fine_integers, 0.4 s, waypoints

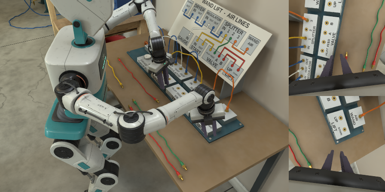R 619 -237 907, 26 10 -96, 96 -2 26, 27. L 436 92 907, 19 6 -98, -64 -75 -17, 27. Base. Camera 344 -983 1783, -1 75 -67, 100 2 0
61941,-23747,90694,21299,21104,3910,2677,43566,9156,90672,-28202,10582,-2336,2690,0,0,0

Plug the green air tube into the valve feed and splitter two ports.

56533,-30013,90086,17267,22123,-490,2677,34471,8538,90022,-26209,12596,2872,2690,-1,5,0
